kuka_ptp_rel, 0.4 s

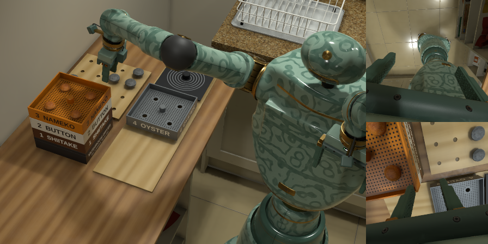R joints 133 11 94 101 -95 -80 -12, 267 -636 217, 5 -14 -99, -96 -30 -1, 46. L joints 138 41 -81 114 -97 137 -149, 309 162 377, 0 0 -100, 0 -100 0, 110. Torso joints 332. Base. Camera 1183 330 1327, -57 -41 -71, -62 78 5

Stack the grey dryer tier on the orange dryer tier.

R: PTP_REL {A1 -0.07, A2 -1.55, A3 0.38, A4 14.72, A5 1.46, A6 4.30, A7 -13.26}
L: PTP_REL {A1 -0.18, A2 0.05, A3 0.03, A4 0.16, A5 0.00, A6 -0.15, A7 0.16}
SET_torso({t1 1.0})
